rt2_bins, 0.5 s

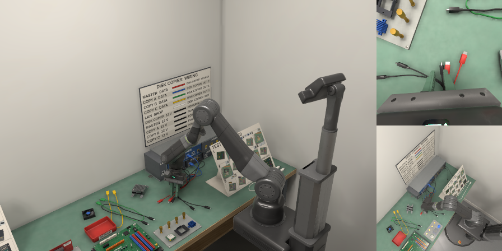R 530 197 50, -11 21 -97, 89 46 0, 20. Base. Camera -664 1061 1189, 69 -57 -44, -65 -76 -4

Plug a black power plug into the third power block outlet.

0 119 131 109 113 120 126 209 128 128 128
